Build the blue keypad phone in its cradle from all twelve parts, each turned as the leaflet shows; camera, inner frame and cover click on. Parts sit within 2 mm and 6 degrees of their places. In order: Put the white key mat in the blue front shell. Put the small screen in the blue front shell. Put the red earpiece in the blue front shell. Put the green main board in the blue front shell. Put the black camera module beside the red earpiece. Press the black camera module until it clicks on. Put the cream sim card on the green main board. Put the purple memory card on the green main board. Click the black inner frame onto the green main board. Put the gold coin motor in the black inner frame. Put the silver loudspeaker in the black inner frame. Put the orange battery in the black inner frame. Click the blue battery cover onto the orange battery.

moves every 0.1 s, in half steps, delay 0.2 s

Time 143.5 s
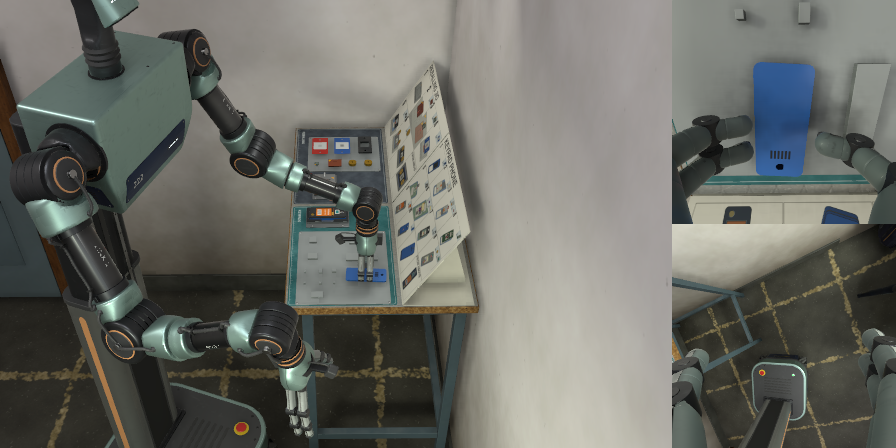C541 R491787462527596512469521407126t500425646i512574647m488574647e406761481 L522855612500600500507500600046t500532629i512469631m488469630e450765627

hold
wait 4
L497498503
hold
hold
hold
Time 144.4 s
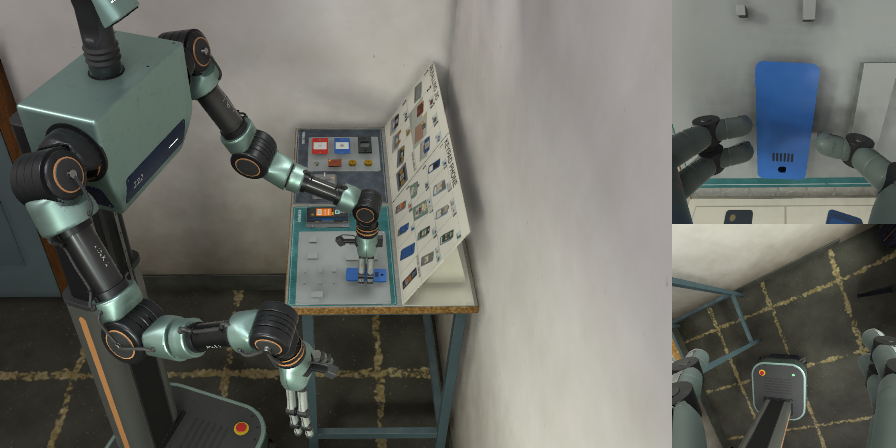C541 R491787462527596512469521407126t500425646i512574647m488574647e406761481 L522856612500600500507500600046t500532629i512469631m488469630e450765626

L498502501
L500504500
L500504500
L498506501
L496508500
L497506499
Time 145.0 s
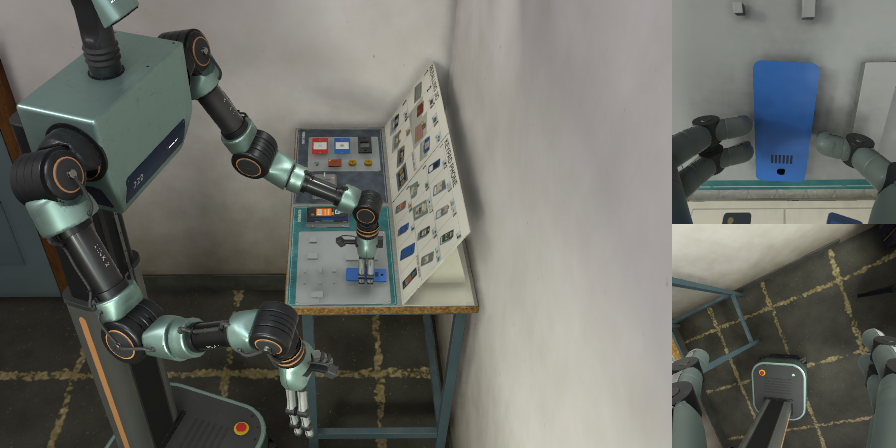C541 R491787462527596512469521407126t500425646i512574647m488574647e406761481 L523857612500600500507500600046t500532629i512469631m488469630e451765626

hold
L498500501
hold
hold
Lt500497500i500504500m500504500
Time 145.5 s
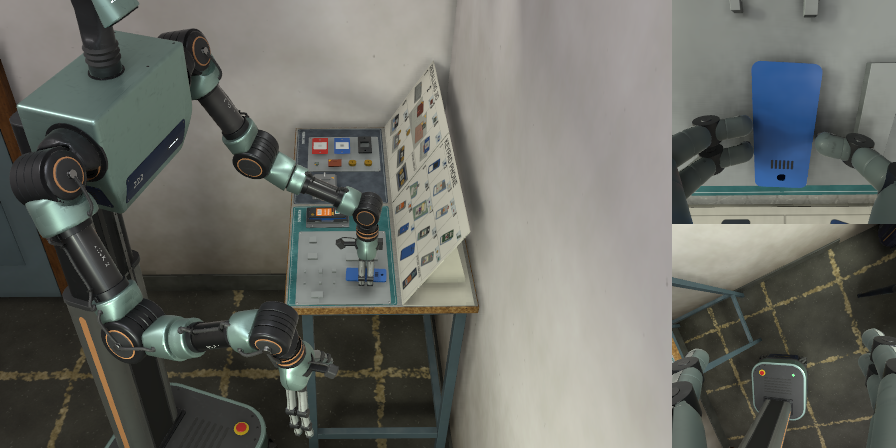C541 R491787462527596512469521407126t500425646i512574647m488574647e406761481 L523858612500600500507500600046t500532629i512469631m488469630e452765625

Lt500496500i500505500m500505500
Lt500494500i500505500
Lt500494500i500505500m500505500
Lt500498499i500501499m500501499
Lt500498499i500502499m500502499
hold
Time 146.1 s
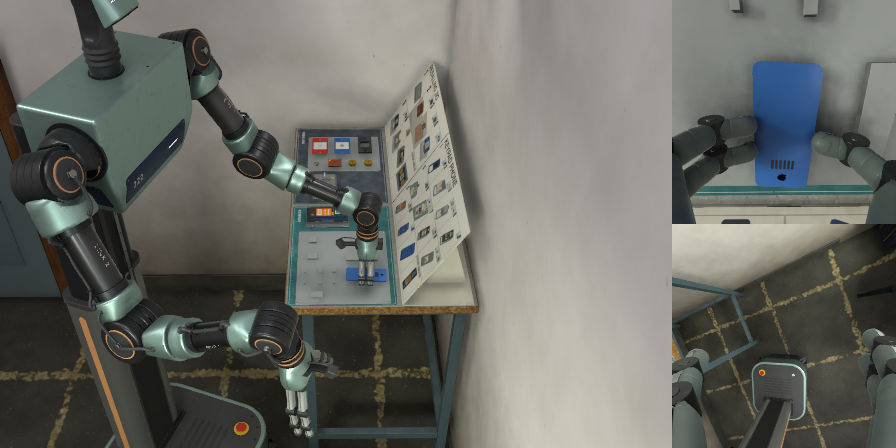C541 R491787462527596512469521407126t500425646i512574647m488574647e406761481 L523858612500600500507500600041t500530630i512472631m488472631e452765625

hold
L498490501
L496480501
L494474511
L488470524
L480470547500498500500
L470472570
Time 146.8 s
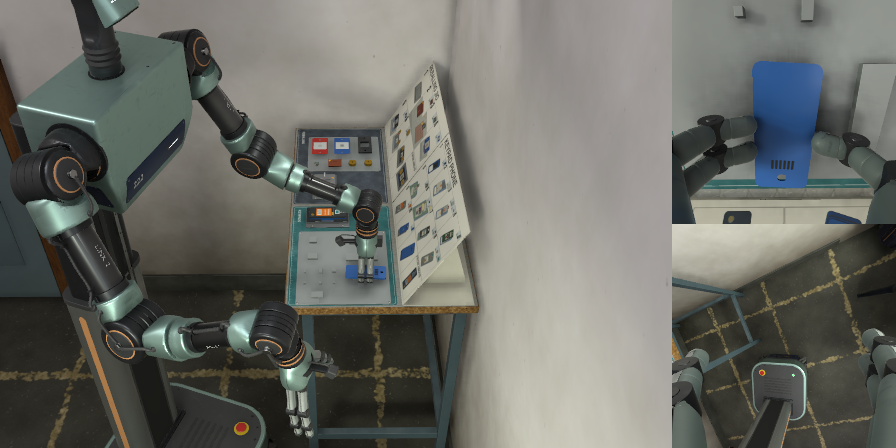C541 R491788462527596512469521407126t500425646i512574647m488574647e406761481 L522854614500600500507500600041t500530630i512472631m488472631e448766629

L460476594500496500500
L454480611
L451488614500496500500
L448492619
L449496615500496500500
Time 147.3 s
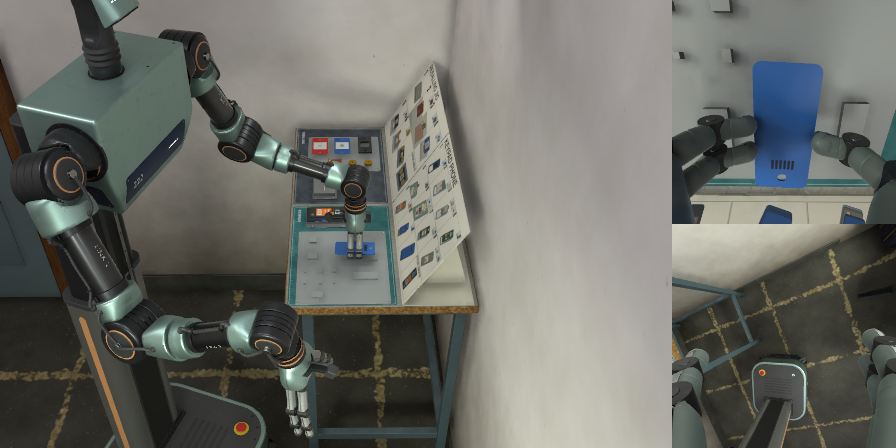C541 R491787462527596512469521407126t500425646i512574647m488574647e406761481 L511848638500600500504500600041t500530630i512472631m488472631e437763652

L451500614
L457502599500496500500
L463504581
L471506563
L478508547502498499500
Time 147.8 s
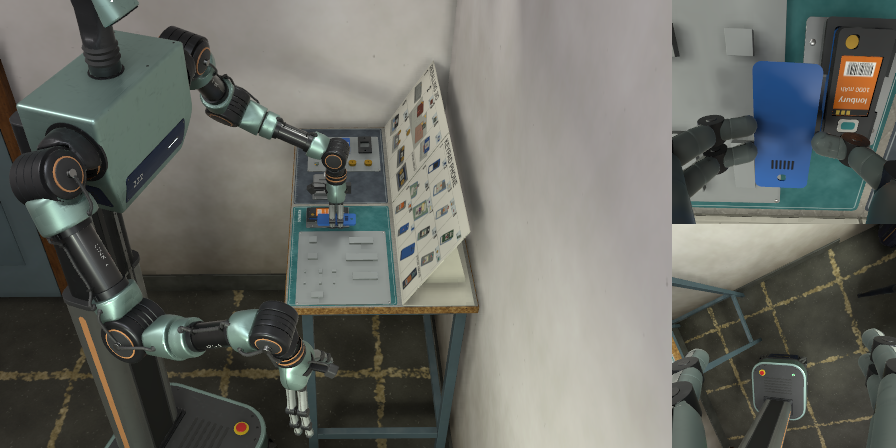C541 R491787462527596512469521407126t500425646i512574647m488574647e406761481 L500849665500600500501500600041t500530630i512472631m488472631e430752671

L482508535
L486508525
L491510514
L493510509
hold
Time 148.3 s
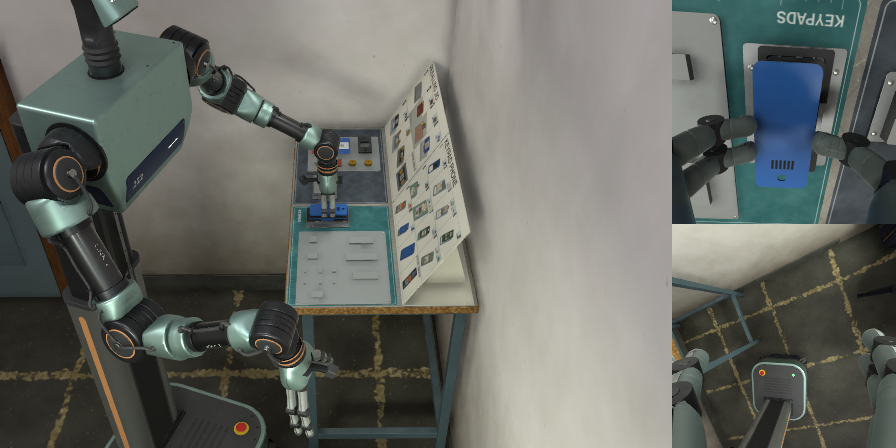C541 R491787462527596512469521407126t500425646i512574647m488574647e406761481 L496851674501600501500499600041t500530630i512472631m488472631e429750674

hold
hold
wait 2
L497498497
hold
hold
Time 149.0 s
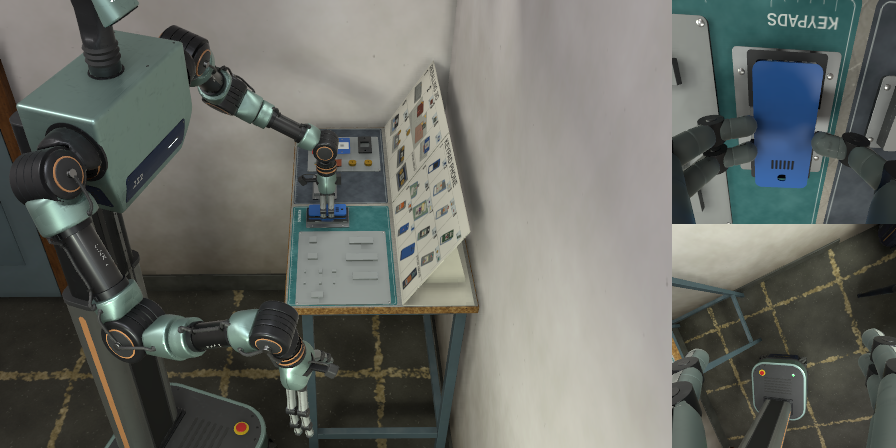C541 R491787462527596512469521407126t500425646i512574647m488574647e406761481 L496853675501600501500499600041t500530630i512472631m488472631e429750674

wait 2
L497500499
L497502499499500503500
L500504500
L500504500500500500500
hold
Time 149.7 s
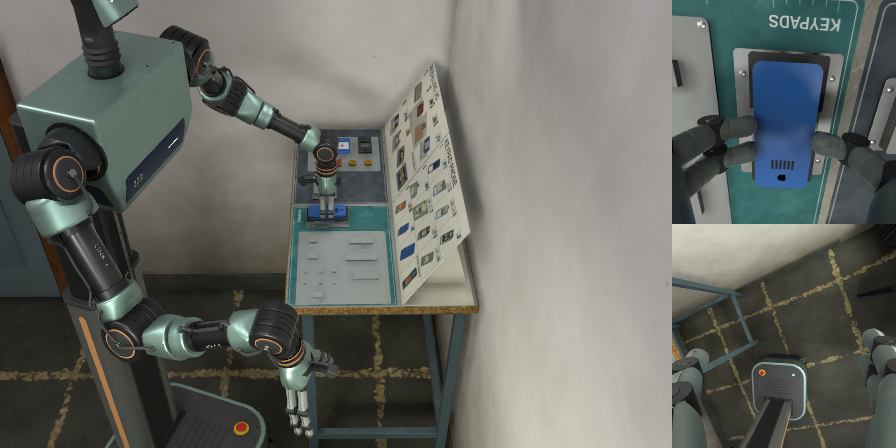C541 R491787462527596512469521407126t500425646i512574647m488574647e406761481 L496853675499600500500500600041t500530630i512472631m488472631e430751673

L497500499
L497500499
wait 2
L497500499
L497504499
L497506499
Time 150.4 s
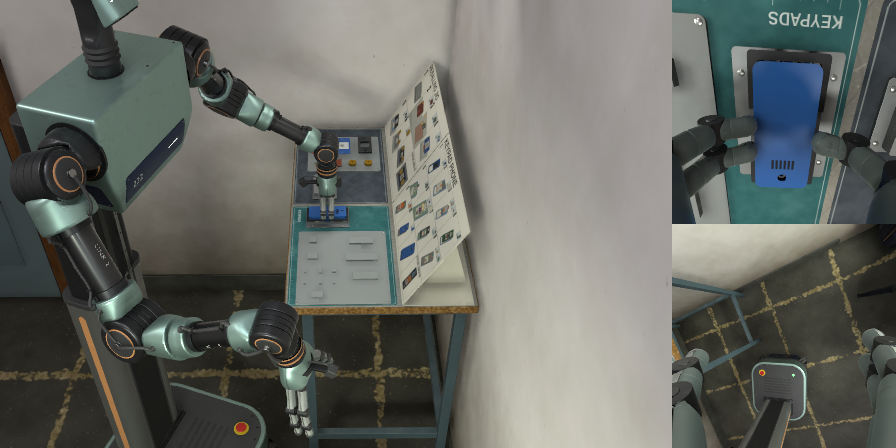C541 R491787462527596512469521407126t500425646i512574647m488574647e406761481 L496854675500600501500499600041t500530630i512472631m488472631e430751672

L497510499
L497512499
L498514501t500497499i500500501m500501500
L496518501
L496520501
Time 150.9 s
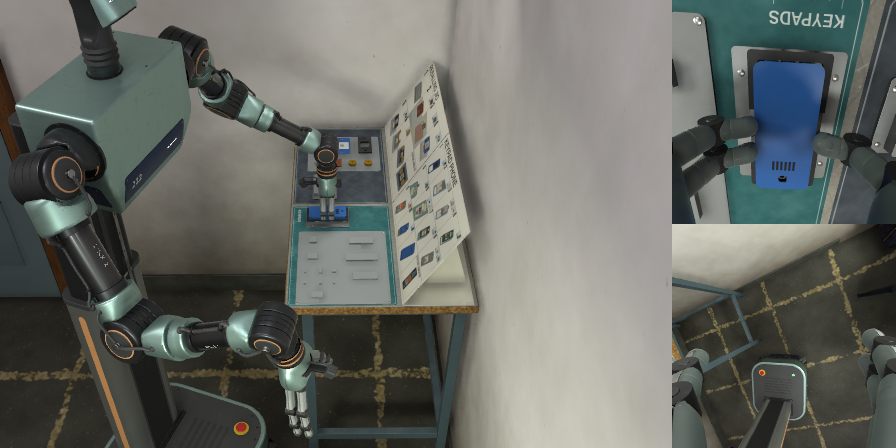C541 R490787462527596512469521407126t500425646i512574647m488574647e406761481 L496855674500600501500499600041t500531629i512472630m488472630e430752671

L501500502t500497500i500501501
L498498501
L498502501
hold
hold
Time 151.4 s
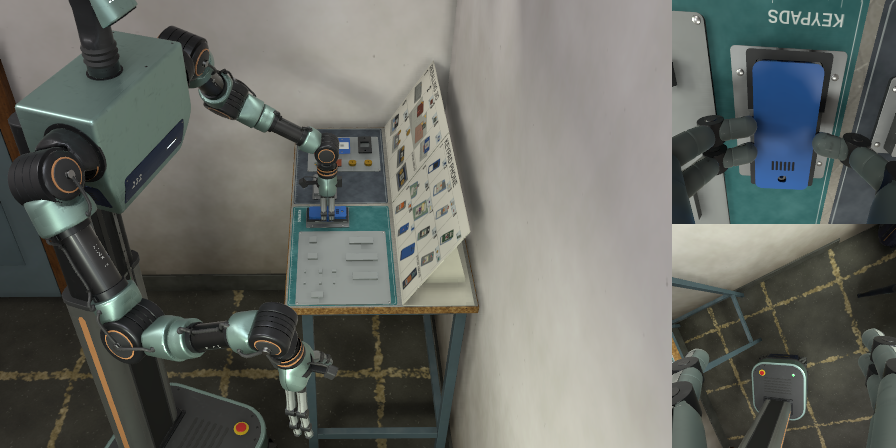C541 R491787462527596512469521407126t500425646i512574647m488574647e406761481 L496855675499600500500500600041t500530629i512472630m488472630e430752672

hold
L498498501
hold
hold
hold
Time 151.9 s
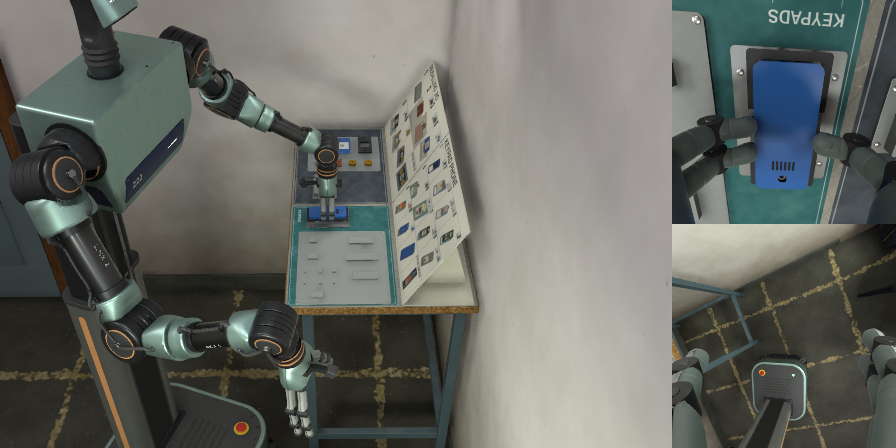C541 R491787462527596512469521407126t500425646i512574647m488574647e406761481 L496855675500600500500500600041t500530629i512472630m488472630e430752672

L497498499
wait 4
Lt500499500m500501500
Lt500501500i500501500m500501500
Lt500502500i500498500m500498500
Lt500503500i500497500m500497500
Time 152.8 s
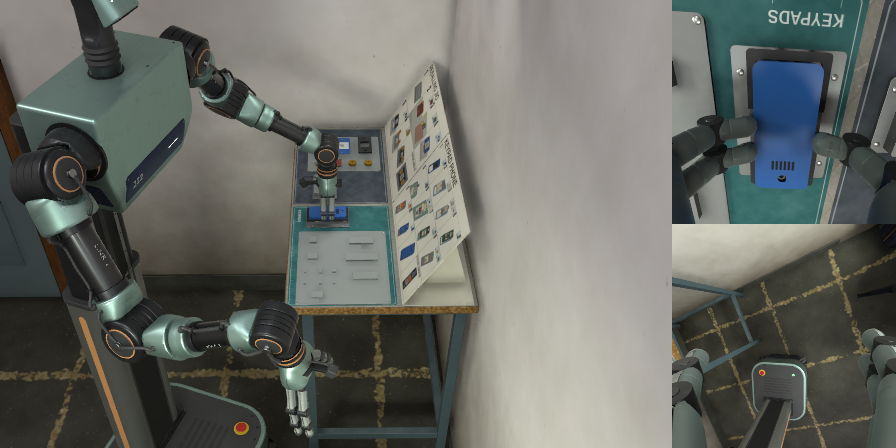C541 R491787462527596512469521407126t500425646i512574647m488574647e406761481 L496855675500600500500500600041t500530630i512472630m488472630e430752672

hold
Li500498500m500498500
hold
Li500499500
hold
hold
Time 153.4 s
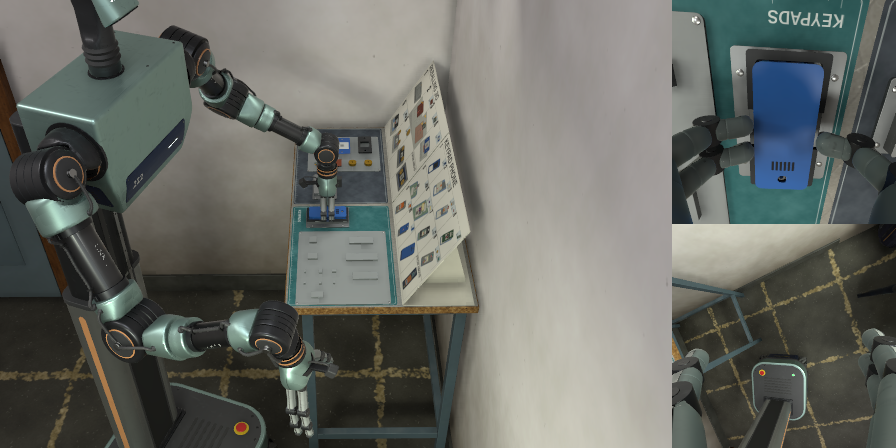C541 R491787462527596512469521407126t500425646i512574647m488574647e406761481 L496855675500600501500499600047t500533630i512469630m488469630e430752672

L497488499t500503506i500494508m500494508
L496476500t500505507
L494458500504500494500i500495507m500494507
L493446498510500487500
L488440496519500473500m500499501
L484440491528500461500
L481450486531500458500
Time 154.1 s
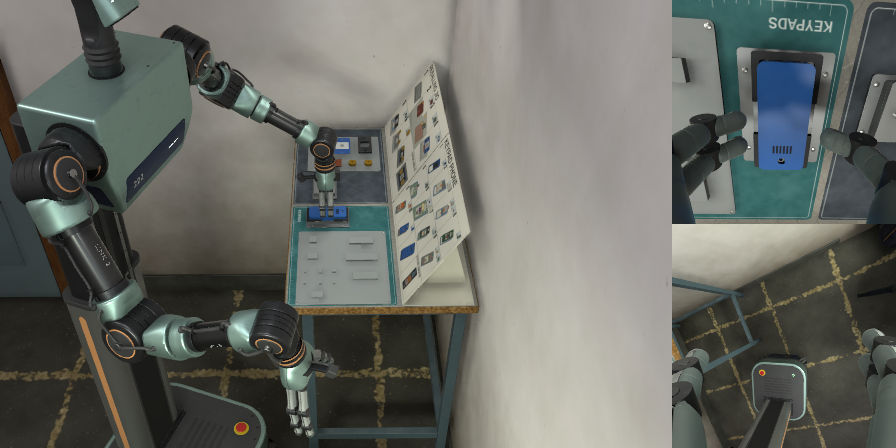C541 R491787462527596512469521407126t500425646i512574647m488574647e406761481 L495844675510599509500491600059t500538637i512462639m488462639e423742682

L483456485530500456500t500501501
L486464486529500454500
L487470490530500456500
L488474492528500461500
L490480496520500470500
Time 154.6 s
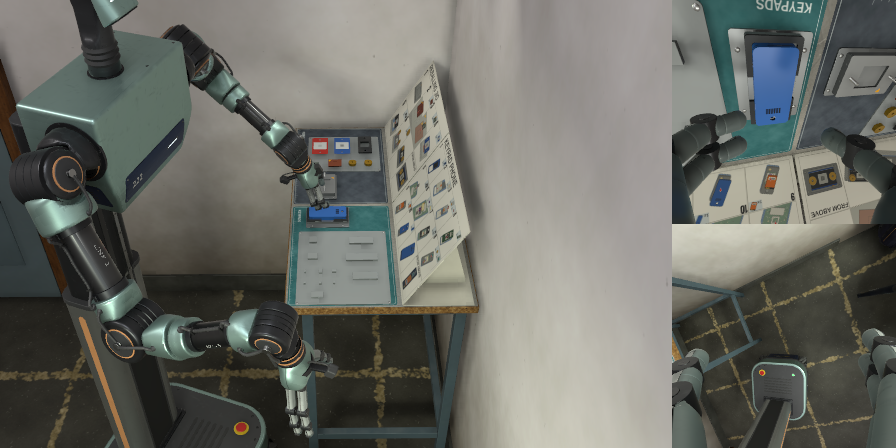C541 R491787462527596512469521407126t500425646i512574647m488574647e406761481 L492834672543585531493469595060t500539638i512462639m488462639e407740683

L495488498512500482500
L496496500
hold
L498500501502500499500
hold
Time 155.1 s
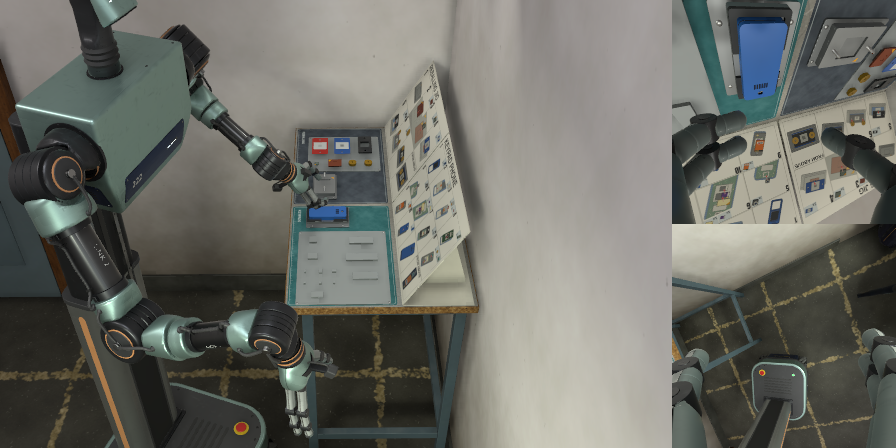C541 R491787462527596512469521407126t500425646i512574647m488574647e406761481 L491830671557571541486459590060t500539638i512462639m488462639e400744678

hold
hold
hold
hold
hold
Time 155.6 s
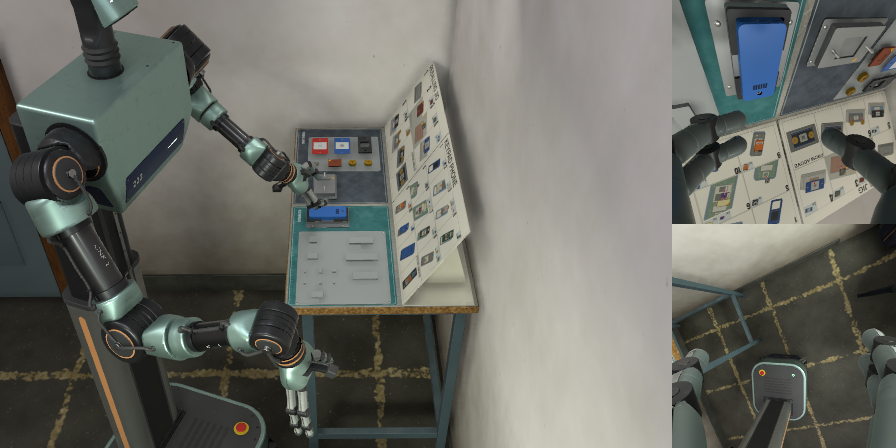C541 R491787462527596512469521407126t500425646i512574647m488574647e406761481 L491830671557571542486458590060t500539638i512462639m488462639e399745678

hold
hold
hold
hold
hold
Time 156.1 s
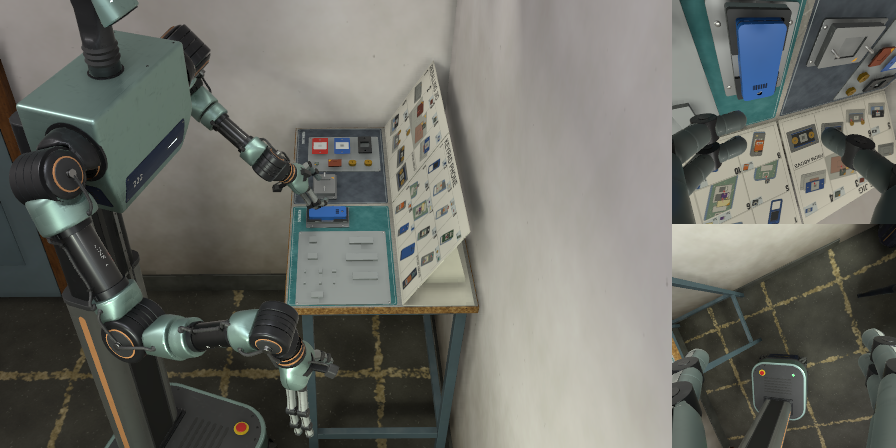C541 R491787462527596512469521407126t500425646i512574647m488574647e406761481 L491830671557571542486458590060t500539638i512462639m488462639e399745678

hold
hold
hold
hold
hold
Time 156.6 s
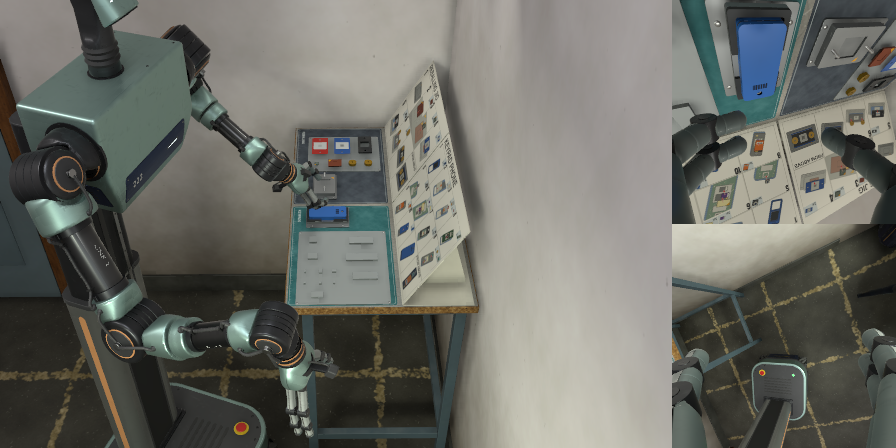C541 R491787462527596512469521407126t500425646i512574647m488574647e406761481 L491830671557571542486458590060t500539638i512462639m488462639e399745678

done
